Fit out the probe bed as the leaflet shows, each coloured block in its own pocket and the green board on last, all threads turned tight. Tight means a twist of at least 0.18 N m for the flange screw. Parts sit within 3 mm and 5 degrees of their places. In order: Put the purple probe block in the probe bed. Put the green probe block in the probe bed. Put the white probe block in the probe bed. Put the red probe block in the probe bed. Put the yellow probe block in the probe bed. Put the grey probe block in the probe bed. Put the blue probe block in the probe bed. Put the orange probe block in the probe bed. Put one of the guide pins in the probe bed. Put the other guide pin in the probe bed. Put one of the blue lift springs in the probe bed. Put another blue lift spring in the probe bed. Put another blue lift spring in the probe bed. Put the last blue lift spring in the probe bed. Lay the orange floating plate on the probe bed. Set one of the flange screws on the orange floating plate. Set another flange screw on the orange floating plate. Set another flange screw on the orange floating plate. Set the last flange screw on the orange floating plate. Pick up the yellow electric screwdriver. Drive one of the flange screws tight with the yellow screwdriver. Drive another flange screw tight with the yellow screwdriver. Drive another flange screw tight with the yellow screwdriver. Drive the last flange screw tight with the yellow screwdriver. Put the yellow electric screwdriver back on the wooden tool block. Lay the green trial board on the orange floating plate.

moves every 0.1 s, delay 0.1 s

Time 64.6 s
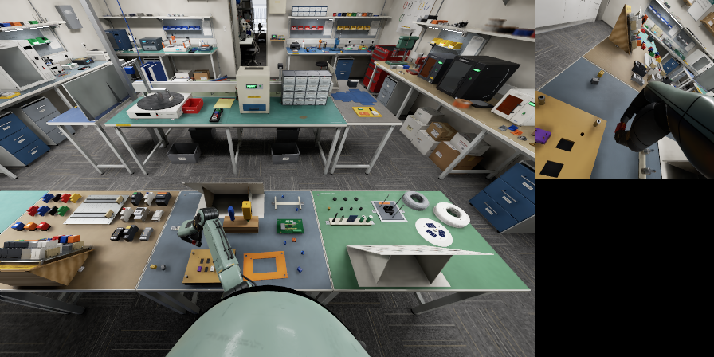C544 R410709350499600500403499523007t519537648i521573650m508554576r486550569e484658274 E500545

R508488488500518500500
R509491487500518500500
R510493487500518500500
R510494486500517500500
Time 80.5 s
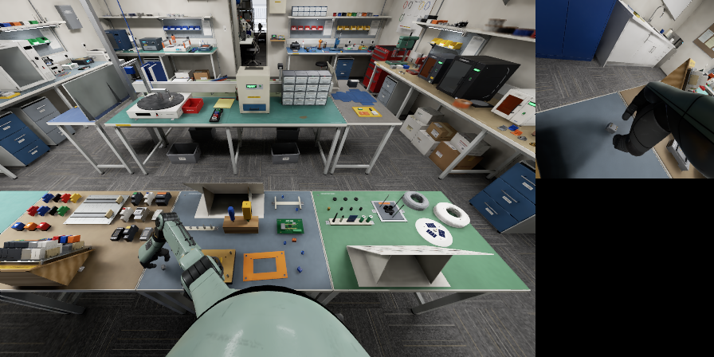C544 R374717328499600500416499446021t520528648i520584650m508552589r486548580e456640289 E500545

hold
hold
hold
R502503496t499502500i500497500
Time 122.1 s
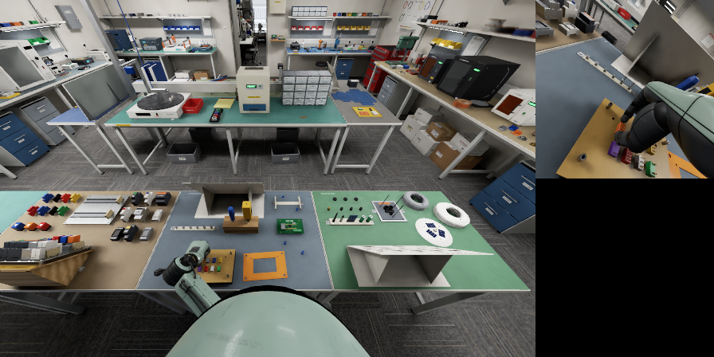C544 R423714332500600502501498600014t519533648i520578650m508554576r486551568e495664248 E500545

R500491503500499500500t500493501m500499509r500497508
R500484506500497500500t500495501m500500507r500498507
R501480511500494500500t500499500m500500505r500500505
R501482523500488500500t500503500m500499504r500500504
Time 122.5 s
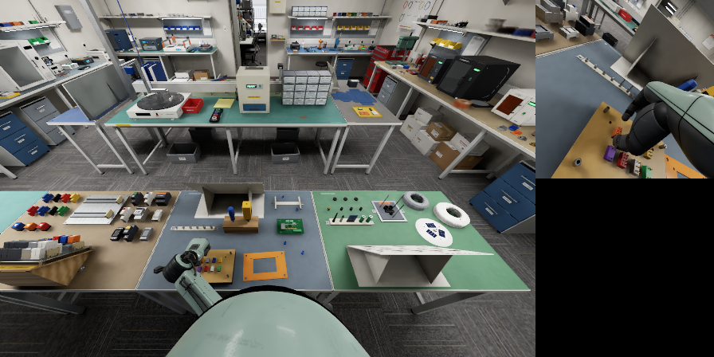C544 R423709334500600502498498600021t519527649i520582650m508552585r486548576e494664249 E500545

R502487535499483500500m500500503
R502491541499482500500
R502495542500482500500m500501502
R502498542500482500500
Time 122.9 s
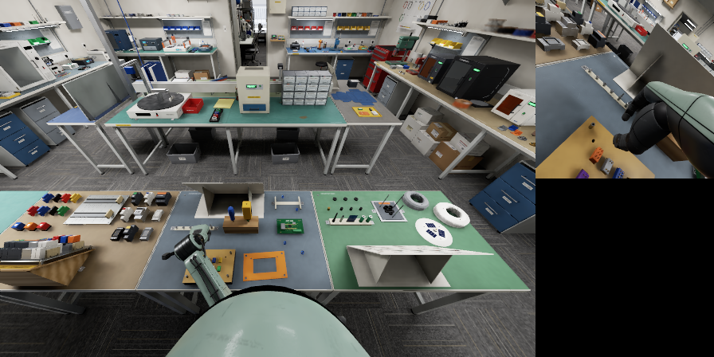C544 R423703352500600500469500595018t519530649i520582650m508552588r486548579e490663258 E500545

R502500542500482500500
R502502542500482501500
R502505542500482501500
R502509539501482500500
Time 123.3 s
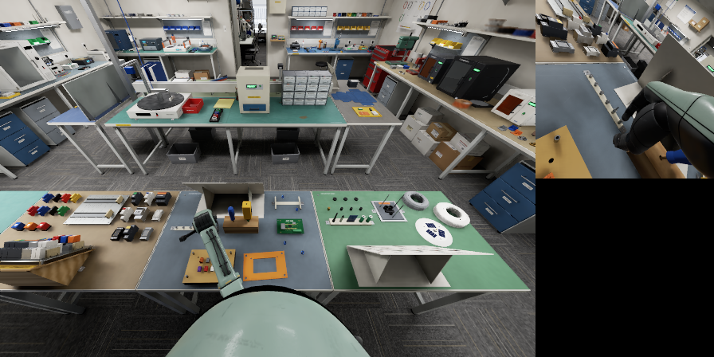C544 R424704370500600499444500583018t519530649i520582650m508552589r486548579e486658274 E500545

R502513534501484500500
R501515521500489501500
R500514510500493501500
R500510502
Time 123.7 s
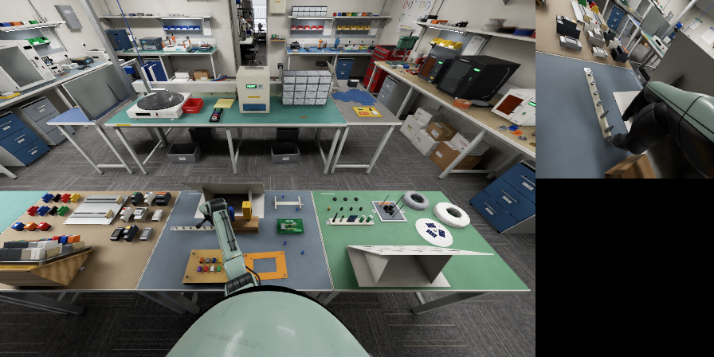C544 R424710381500600499429501571018t519530649i520582650m508552589r486548579e484653284 E500545

R500504500
hold
hold
hold
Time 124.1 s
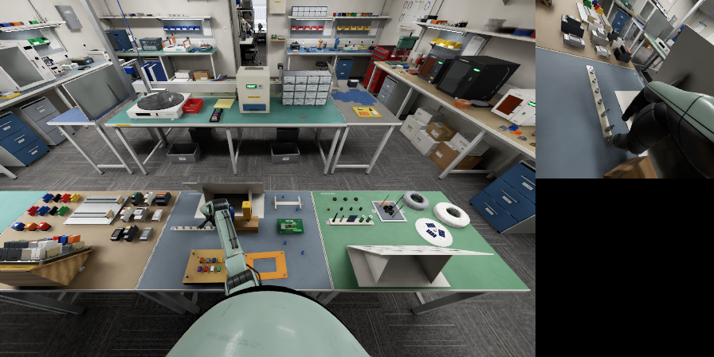C544 R424712381500600500429500571018t519530649i520582650m508552589r486548579e484653285 E500545

hold
hold
R496506498500499499500t500505500i500496500
R493511496t500506500i501495500
R493515496t500506500i501495500
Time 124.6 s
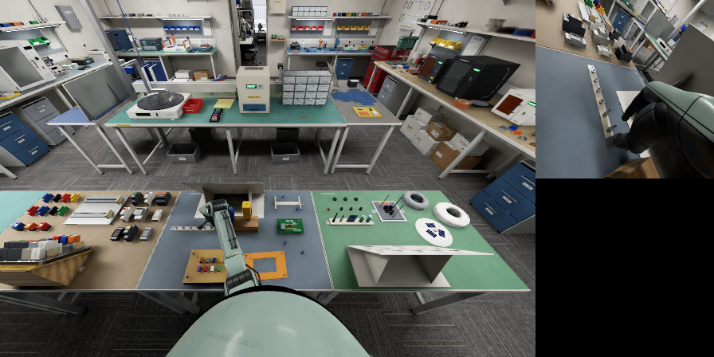C544 R422715380501600500429501570012t519534649i521578650m508552589r486548579e483653285 E500545

R495517497t500506500i501495500
R498516498t500505500i500495500
R500512499t500505500i500495500
R500506500t500506500i500495500
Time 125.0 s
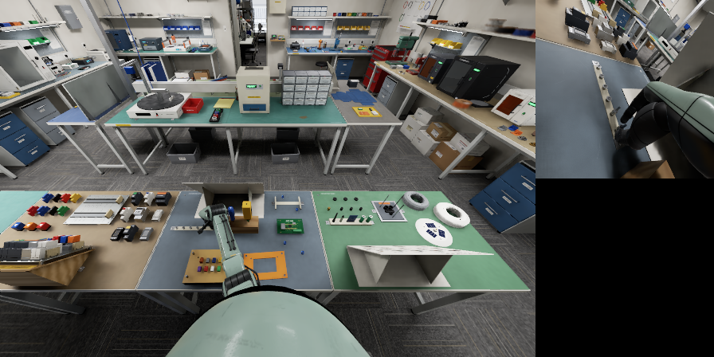C544 R421721379501600499429501570003t520541649i521572650m508552589r486548579e483653285 E500545

Ri501495500
Rt500504499i501496499
Rt500507497i501493497m500500497r500501497
Rt501510496i501491496m500500496r500500496
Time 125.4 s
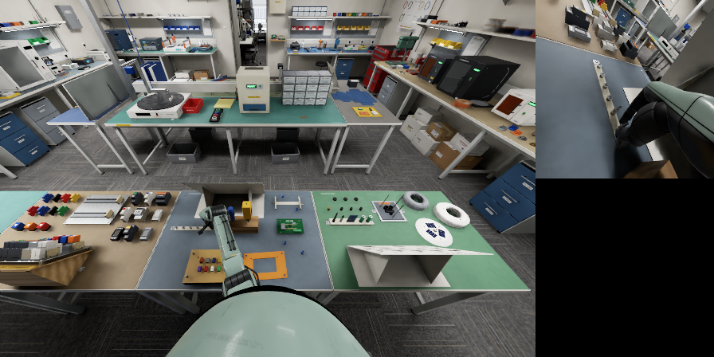C544 R421721379501600500429501570000t519543649i522570650m508552588r486549578e483653285 E500545

Ri501491497
R500496500t501510497m500500496r500500497
R500490499m500500496r500500497
R502483497501499500500m500500496r500500497
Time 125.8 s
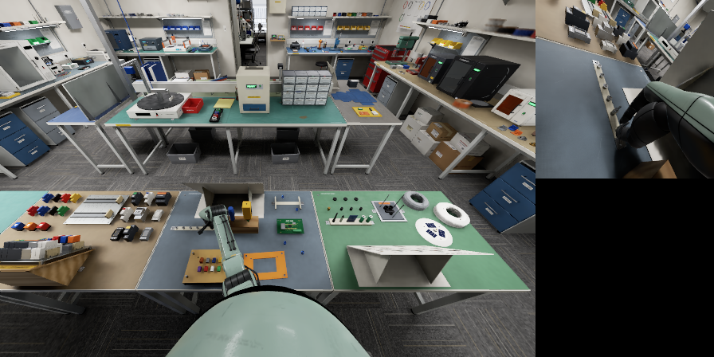C544 R421719379500600500429500570000t519544648i522570650m508552583r486548574e483653284 E500545

R505479493m500500496r500501497
R511478483m500500496r500501497
R517481473500500501500
R523487465t502509497m500500497r500501497
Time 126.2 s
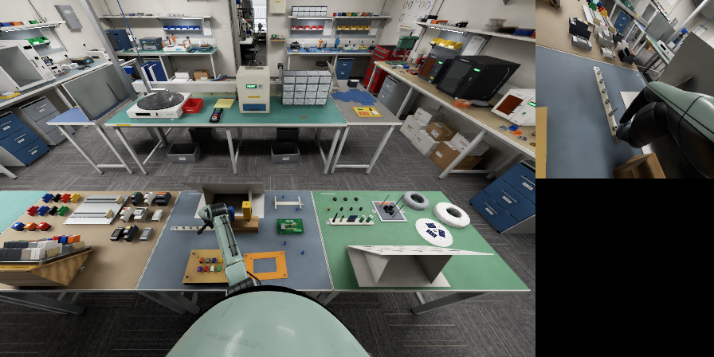C544 R426710372500600501428499569000t519544648i522570650m508553579r486549571e488658276 E500545

R527492460
R528496457500500500500m500501498r500501498
R528500457
R528501457499499501500m500501499r500502499
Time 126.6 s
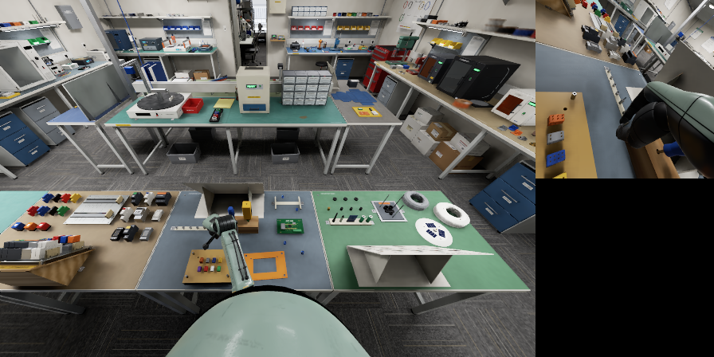C544 R440707352498600503428497569000t520544648i522570650m509554576r486551568e497664257 E500545

R527502458
R524504463500500500500
R520506471
R513508481
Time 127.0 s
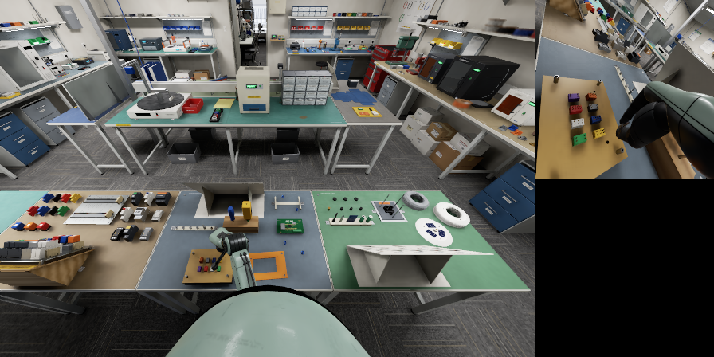C544 R449709337498600503428496569000t520544648i522570650m509554576r486552567e504665239 E500545

R506510490
R502508497
R501504500
hold
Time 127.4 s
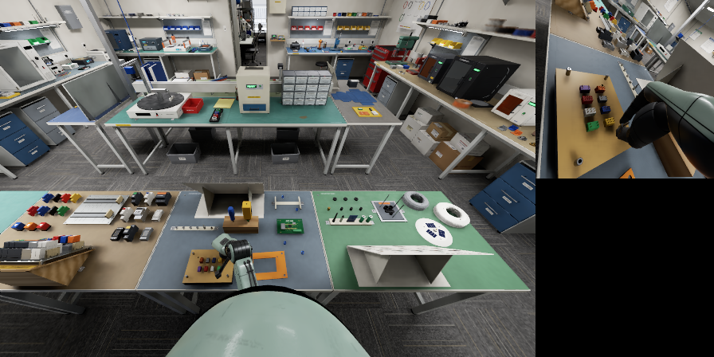C544 R451711335498600503428497569000t520544648i522570650m509554576r486552567e505665236 E500545

hold
hold
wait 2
R500502500500500501500
R501504499500500503500
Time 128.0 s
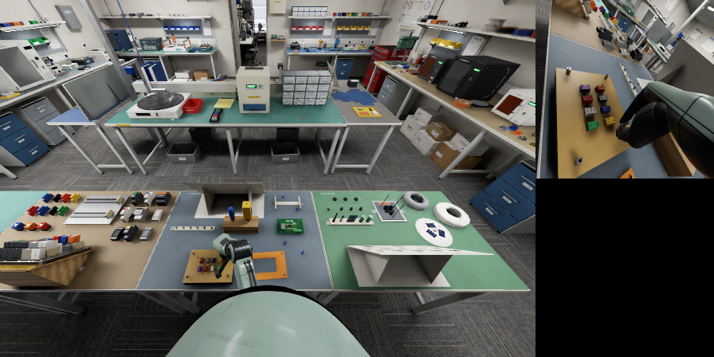C544 R451712335497600503428496569000t520544648i522570650m509554576r486552567e505665236 E500545

R501504499
R501504499
R500504500
R500504500
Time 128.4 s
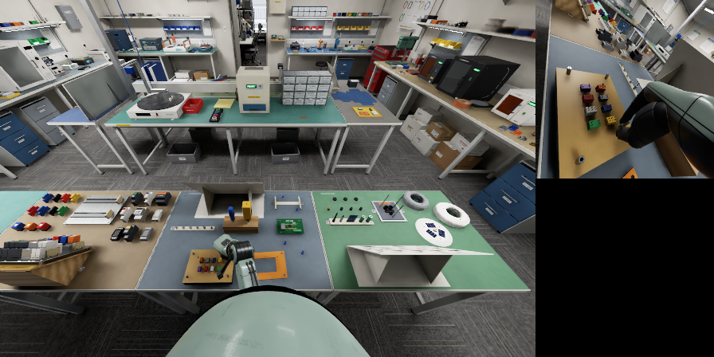C544 R451713335495600503428495569000t520544648i521570650m509554576r486552567e505665235 E500545

hold
hold
R500500500
R500498500
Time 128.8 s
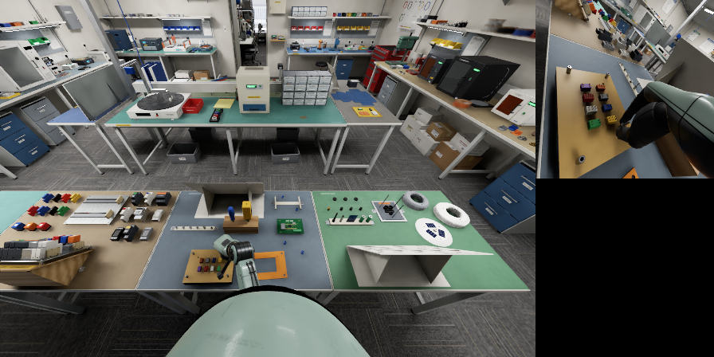C544 R451714335495600503428495569000t520544648i521570650m509554576r486552567e505665235 E500545

R500497500
R500496500
R500497500
hold
